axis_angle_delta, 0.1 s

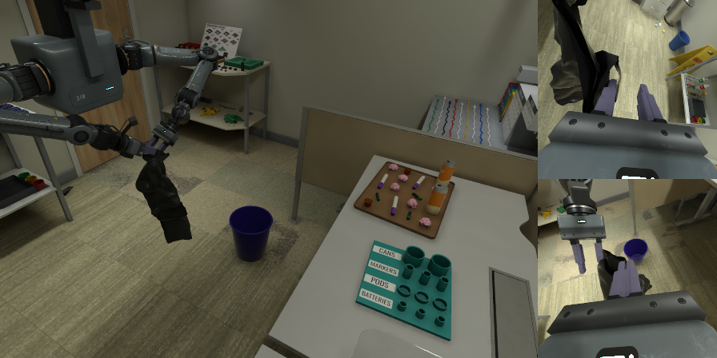R 398 -49 972, 13 81 -57, 99 -16 0, 2. L 306 27 898, -23 -74 -63, -96 6 28, 38. Base. Camera 1275 -808 1581, -37 75 -56, 88 46 4

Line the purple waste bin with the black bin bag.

right position: 0.0 0.0 0.0; rotation: 0.84 -0.20 0.51 0.1; gripper: 0.0
left position: -0.3 -1.0 -0.9; rotation: -0.28 -0.86 0.44 0.1
base: 0.0 0.0 0.0
